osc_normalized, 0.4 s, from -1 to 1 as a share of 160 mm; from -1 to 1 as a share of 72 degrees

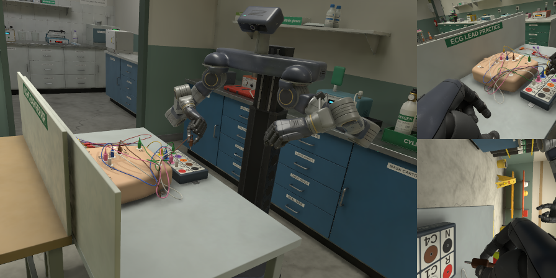R 376 -55 147, 64 24 -73, -35 94 0, 1, tips 14 36 125, 16 58 126, 7 45 63, -10 43 56, -22 42 51. L 415 324 259, -18 -50 -85, -75 63 -21, 11, tips 15 -28 125, 15 -65 126, 7 -43 74, -10 -41 66, -21 -39 60. Base. Camera 1309 773 590, -74 -59 -33, -65 76 10

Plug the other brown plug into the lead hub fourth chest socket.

[-0.008, -0.020, -0.325, 0.010, -0.022, 0.020, 1.00, 0.008, 0.050, -0.033, 0.010, -0.051, -0.031, 0.000, 0.000, 0.000, 0.000, 0.000, 0.000, 0.000, 0.000, 0.000, 0.001, 0.002, -0.001, 0.000, 0.000, 0.000, 0.77, 0.000, 0.000, 0.000, 0.000, 0.000, 0.000, 0.000, 0.000, 0.000, 0.000, 0.000, 0.000, 0.000, 0.000, 0.000, 0.000, 0.000, 0.000]
